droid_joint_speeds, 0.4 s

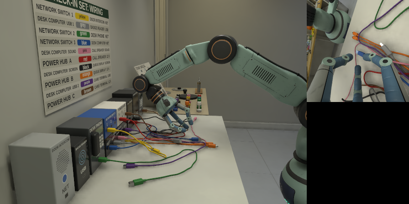R joints 10 39 69 3 108 1, 406 -68 61, -73 15 -66, 65 -14 -75, 29, tips 0 -22 147, 19 12 147, -20 11 147. Torso joints 115. Base. Camera 354 903 381, 18 -96 -22, -98 -19 -1

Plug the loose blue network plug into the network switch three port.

[-0.02, -0.02, 0.13, -0.02, -0.10, -0.06, 0.79, 0.000, 0.000, 0.000, 0.000, 0.000, 0.000, 0.000, 0.000, 0.000, 0.000, 0.000, 0.000, 0.000]
